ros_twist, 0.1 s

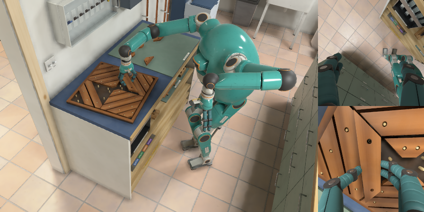R 574 -111 54, -7 -1 -100, 98 20 -7, 38, tips 0 -28 145, 12 27 146, -12 27 146. L 301 414 225, 0 -1 -100, 0 -100 1, 126, tips 0 75 145, 12 -74 147, -12 -74 147. Base. Camera 789 1215 1209, -22 -66 -71, -97 25 6

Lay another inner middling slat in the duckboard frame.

right_twist: {linear: {x: 0.000, y: 0.000, z: 0.000}, angular: {x: 0.00, y: 0.00, z: 0.00}}
right_gripper: {position: 0.024}
right_thumb: {thumb_x: 0.000, thumb_y: 0.000, thumb_z: 0.000}
right_index: {index_x: 0.000, index_y: 0.000, index_z: 0.000}
right_middle: {middle_x: 0.000, middle_y: 0.000, middle_z: 0.000}
left_twist: {linear: {x: 0.000, y: 0.000, z: 0.000}, angular: {x: 0.00, y: 0.00, z: 0.00}}
left_gripper: {position: 0.126}
left_thumb: {thumb_x: 0.000, thumb_y: 0.000, thumb_z: 0.000}
left_index: {index_x: 0.000, index_y: 0.000, index_z: 0.000}
left_middle: {middle_x: 0.000, middle_y: 0.000, middle_z: 0.000}
cmd_vel: {linear: {x: 0.000, y: 0.000}, angular: {z: 0.00}}
